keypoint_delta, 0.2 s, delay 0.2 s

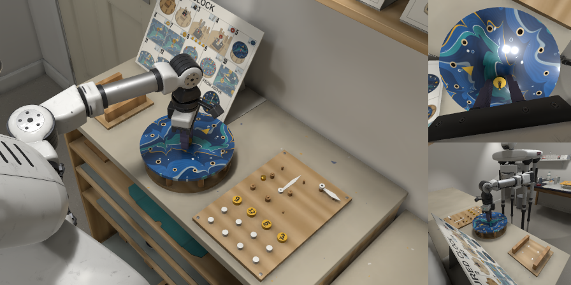R -56 952 941, 0 100 0, -22 0 -98, 32. Base. Camera 1020, 1 72 70, 100 -2 0

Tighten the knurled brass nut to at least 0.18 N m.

R500499500479500500521501499 B500500500
